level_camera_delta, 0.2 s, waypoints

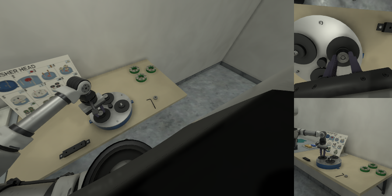R -275 507 285, 0 100 0, -66 0 -76, 31. Base. Camera 603, 0 79 61, 100 0 0

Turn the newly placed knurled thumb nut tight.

R500500500500558500469 B500500500
